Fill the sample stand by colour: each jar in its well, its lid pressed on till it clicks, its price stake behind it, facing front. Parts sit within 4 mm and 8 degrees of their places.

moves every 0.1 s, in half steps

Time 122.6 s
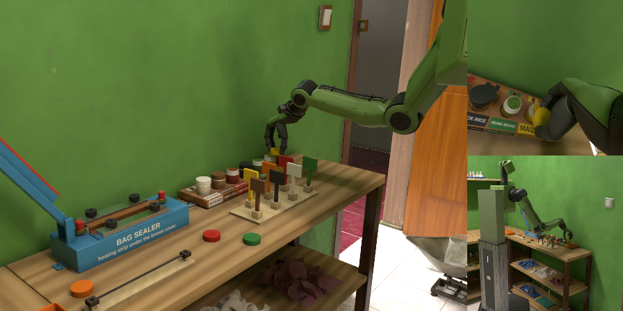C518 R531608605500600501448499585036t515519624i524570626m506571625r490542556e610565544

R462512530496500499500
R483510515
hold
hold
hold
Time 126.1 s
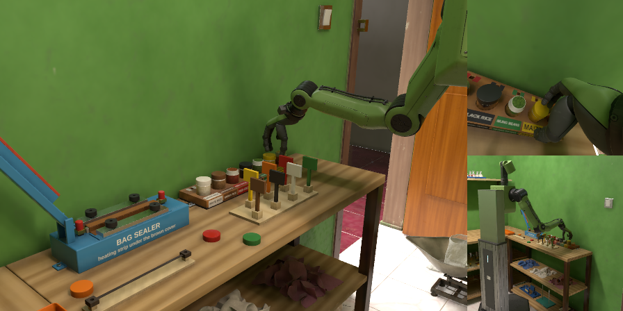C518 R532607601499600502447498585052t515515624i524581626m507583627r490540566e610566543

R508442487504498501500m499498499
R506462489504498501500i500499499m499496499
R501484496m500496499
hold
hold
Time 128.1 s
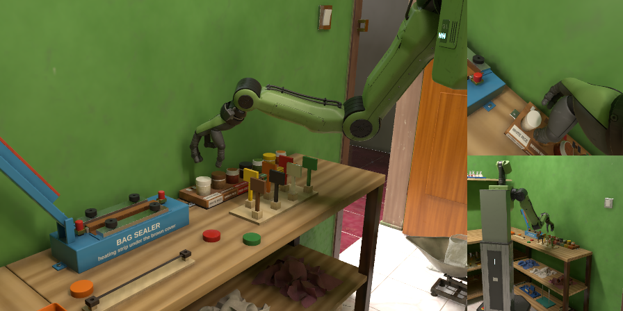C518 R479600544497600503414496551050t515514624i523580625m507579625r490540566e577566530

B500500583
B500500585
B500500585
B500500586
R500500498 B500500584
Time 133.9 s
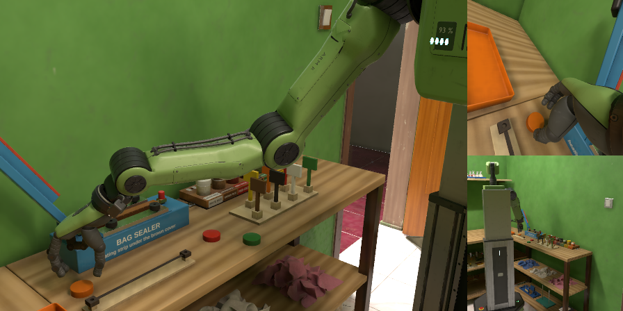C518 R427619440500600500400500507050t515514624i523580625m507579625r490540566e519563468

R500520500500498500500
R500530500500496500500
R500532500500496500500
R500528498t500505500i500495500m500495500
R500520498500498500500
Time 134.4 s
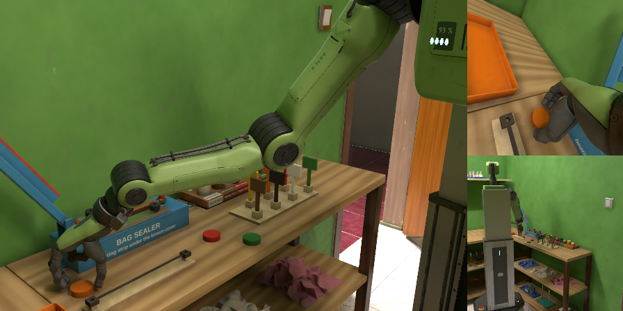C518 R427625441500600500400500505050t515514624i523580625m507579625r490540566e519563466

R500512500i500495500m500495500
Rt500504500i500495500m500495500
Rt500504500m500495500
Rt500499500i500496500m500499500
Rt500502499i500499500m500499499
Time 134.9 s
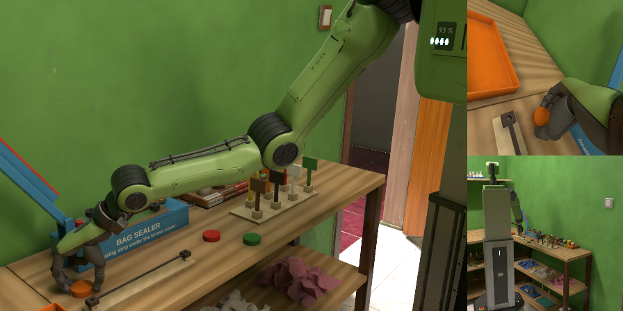C518 R427628440500600500400500504039t515518625i524572625m507572626r490540566e519563466

Rt500507499i500498500m500497499r500500498
Rt501513498i500497499m500495498r500500497
R504488501i500496499r500500497
R508468503500504502500t501512498i499494499m500493498r500500497
R518442511498510502500r500500497
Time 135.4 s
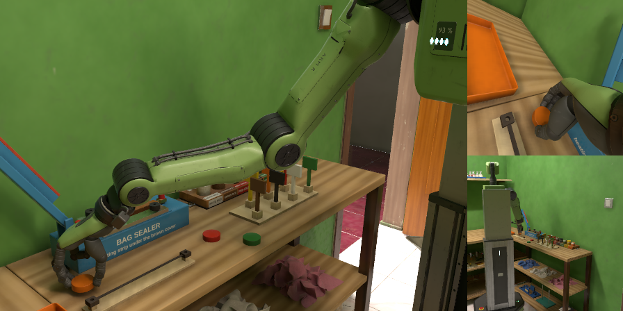C518 R428625441500600500400500505036t515521624i524572625m507572625r490540563e520563467

R530420524498520502500r500500497
R534416540498528500500r500500497
R527430553498534498500
R520446562498538498500r500501497
R513458567500540498500
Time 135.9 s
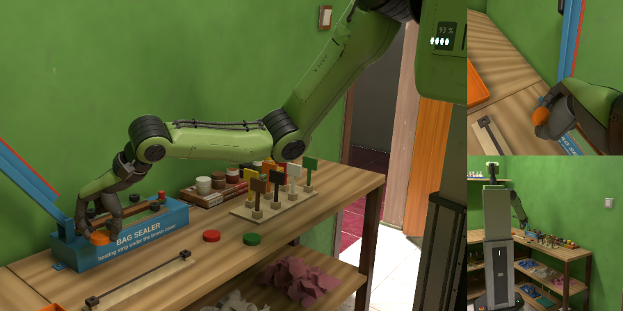C518 R435606452499600498405500530036t515520624i523572625m507571625r490540558e524564481

R510466569503540496500
R510474569503538496500m499494499r500501499
R510480561502534498500
R506488546502526500500
R503492529502516500500r500501499
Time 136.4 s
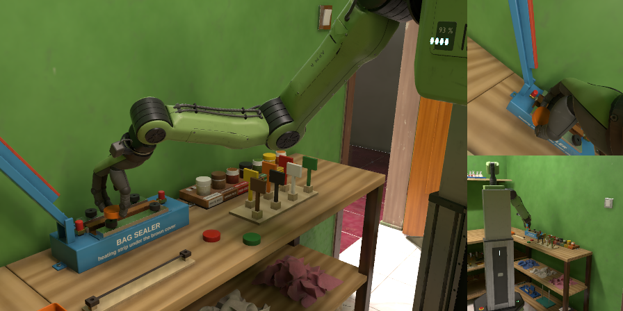C518 R437600468500600499420501560036t515520624i523572625m506571625r490542556e523560489

hold
hold
hold
B500500498
B500500490
B500500478
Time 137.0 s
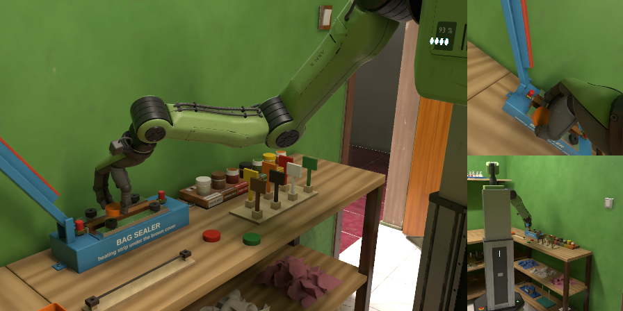C518 R438599471500600500421501562036t515520624i523572625m506571625r490543555e523560491

R502500502 B500500465
B500500455
B500500446
R500500500 B500500438
R500500500 B500500431
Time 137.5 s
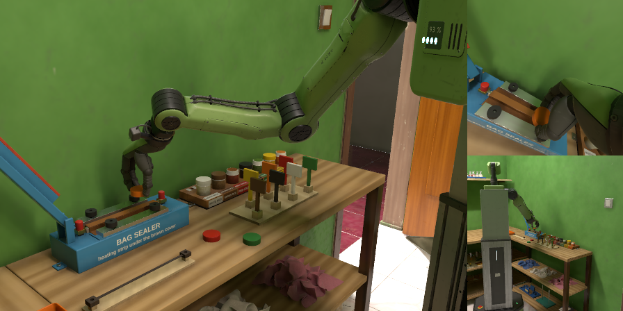C518 R447599499500600500433500574036t515520624i523572625m506571625r490543555e534560504

B500500425
R502500502 B500500421
B500500420
B500500420
B500500421
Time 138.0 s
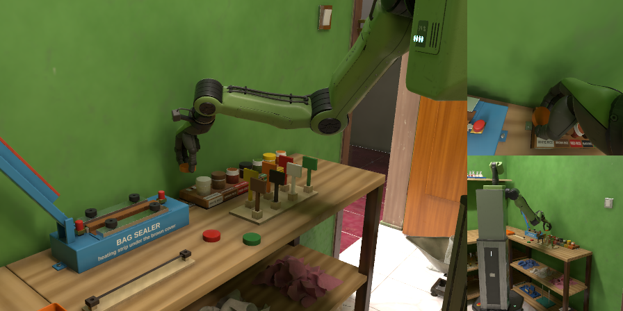C518 R471600541500600500457500590036t515520624i523572625m506571625r490543555e557559521

B500500423
B500500428
B500500435
B500500444
R498498498t500512498m501494498 B500500453
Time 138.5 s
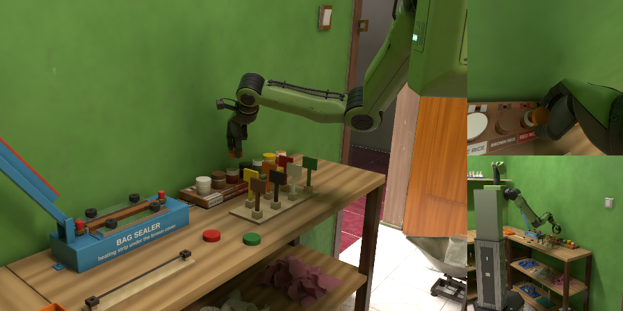C518 R500600569500600500479500598036t515520624i523572625m506571625r490543555e580560530

B500500463
B500500474
B500500486
R498500498
hold
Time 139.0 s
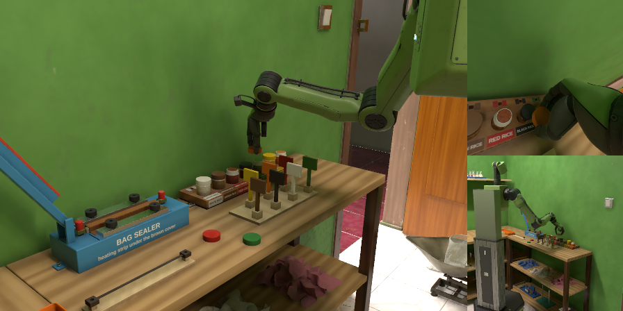C518 R514599579500600499489501599036t515520624i523571625m507571625r490543555e588560531

hold
hold
hold
R509502516500506498500
R519504534502514498500
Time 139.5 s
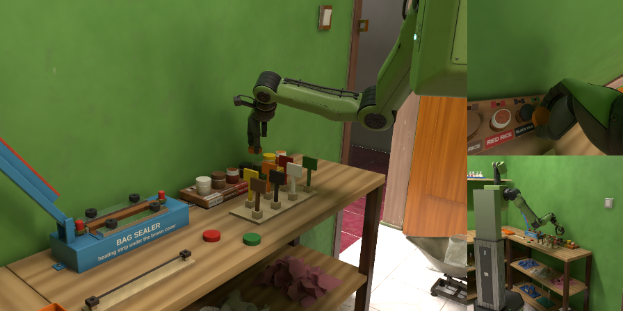C518 R515600581501600500492500600036t515520624i523571625m507571625r490543555e588559532

R529506556502522498500
R538508574505528497500
R546508583505530497500
R548508585505532497500
R550512584502534498500
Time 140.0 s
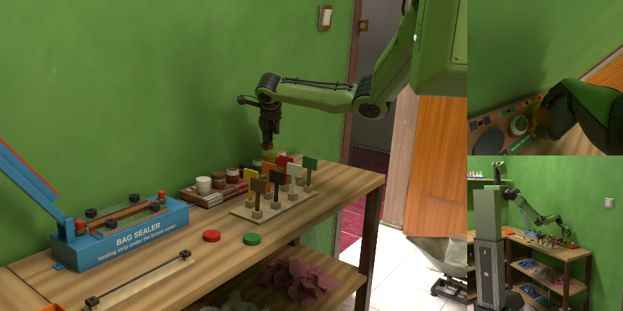C518 R525602598503600502515498599036t515520624i523571625m507571625r490543555e586554538

R553514582502534498500
R551520578500532500500
R547526571499530504500
R536528551499522506500
R525524531499514506500
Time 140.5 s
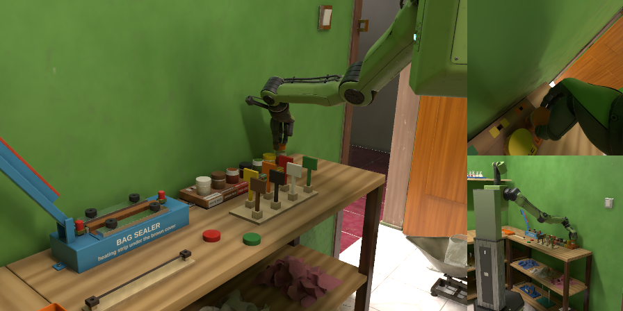C518 R537609618501600500542500591036t515520624i523571625m507571625r490543555e579546543

R512512512500508502500
hold
hold
hold
R502504500502498500500
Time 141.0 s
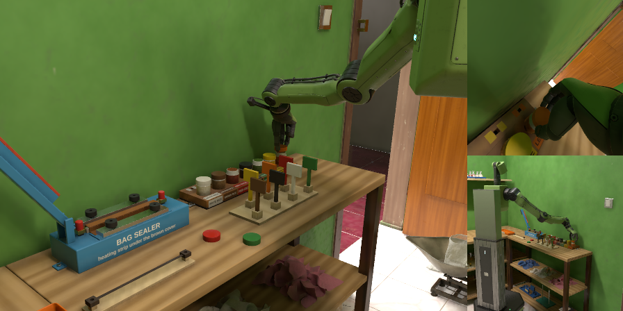C518 R538610619500600500544500590036t515520624i523571625m507571625r490543555e577545544

R502510500502496500500
R502512500500494500500
R500512500500494500500t501509499i500496499m499496499
R498512500500494500500t500503500i500499500m500499500
R500512498500496500500t500499500i500501500m500501500
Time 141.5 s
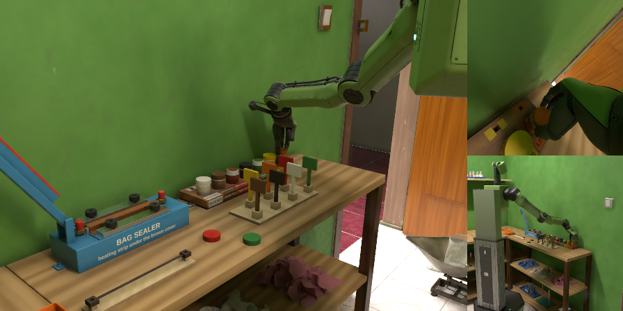C518 R538613619500600500540500592037t515519625i524572625m507572626r490543555e578546543

Rt500498500i500502500m501502500
Rt500497500i500503500m500503500
Rt500497500i500504500m500504500
Rm500504500r500499502
R498498500t500499500r500499505
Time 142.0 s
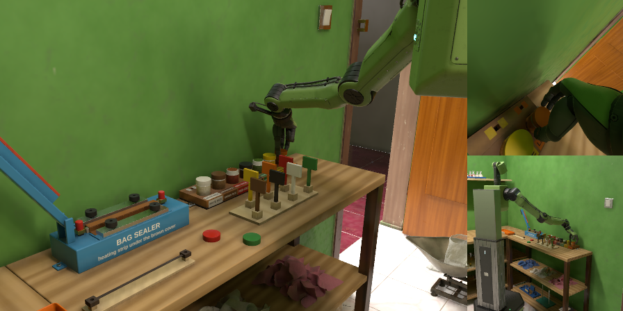C518 R538614619500600500539500592046t515516625i524576625m507577626r490542556e578546543

R496484499500504500500i500501500r500499505
R495472495500510500500m499500500r500499505
R489476482r500499505
R485488467r500499505
R488504465500498500500
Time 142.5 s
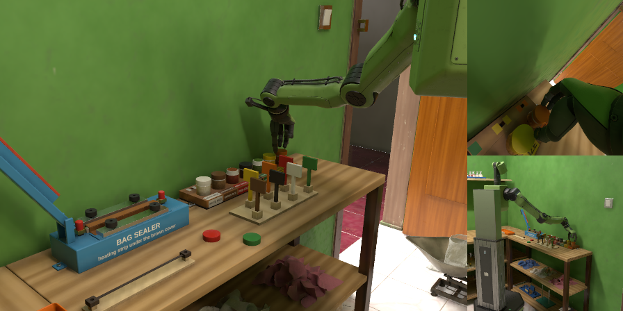C518 R536609616500600500544500590047t515516625i524577625m506578626r490540564e579547543

R492514476500494500500
R496522487500492500500
R499524496500490500500
R501534496498490500500
R502542498496490499500t500501500
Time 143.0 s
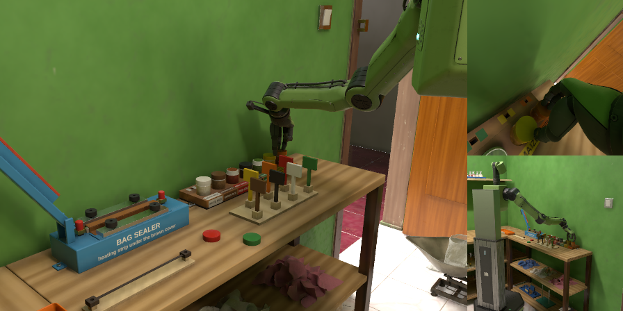C518 R535611612499600502537499593046t515516624i523578625m506577625r490540566e582549541

R505544497m501500501
R507544497496496497500
hold
Rt504499501m501502501
Rt505499501
R515542496t506499501
R515534496t507498502m501503502e516504493
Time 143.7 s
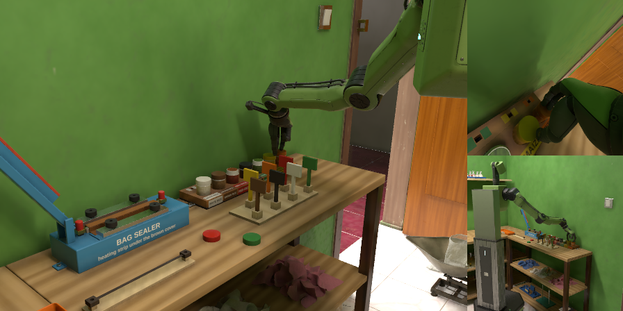C518 R534611613499600501534499594044t512518623i524577625m506576625r490540566e580549541

R515518496e516488493
R514496498t508497502m501503502e515472495
R513474498e515462496
R511452498t502499500m500503501e512456500
R507440497t497501499m499499499e506452501
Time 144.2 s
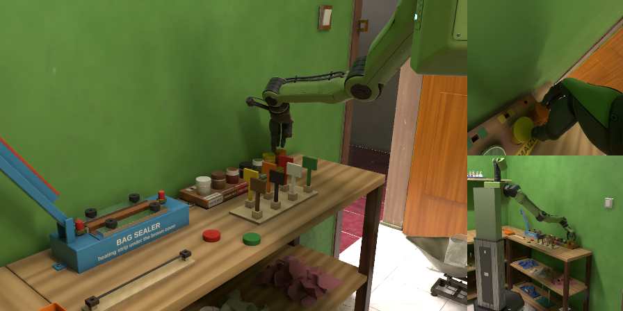C518 R535606612500600500534500594048t519515625i524577625m507579627r490540566e582541540

R504446499t496501499e502452500
R502458500e500454500
R502472502e496458497
hold
R498496498
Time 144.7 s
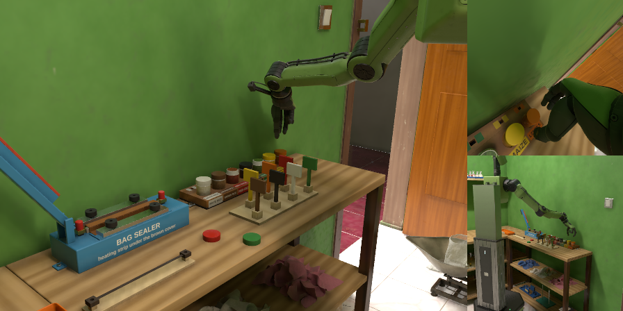C518 R536596612500600500534500594046t516516624i524577625m506578626r490540566e582530540

hold
hold
hold
R496504479500492500500t499498500i500502500m500502500
R490508452502484498500
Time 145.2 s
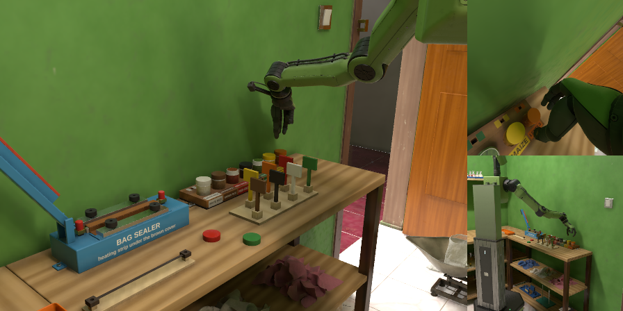C518 R535597612500600500534500594046t515516624i524577625m506578626r490540566e583531540

R485506424502474500500
R482498407504468503500
R476490403503462505500
R473482408503462505500
R468478413503462507500
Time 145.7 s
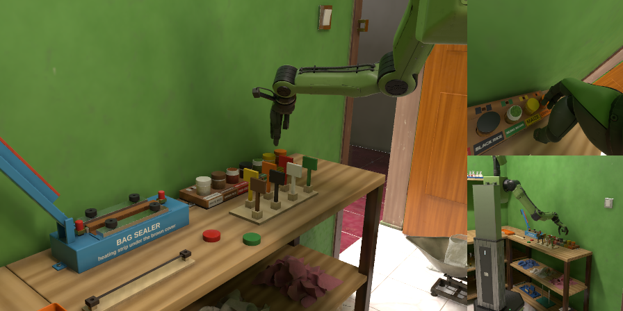C518 R530595589497600504503497600050t515514624i524579625m506580626r490540566e599539533

R468482415501462506500
R472492416499462506500
R476502415499462504500
R483512412497460504500
R487518409496460501500
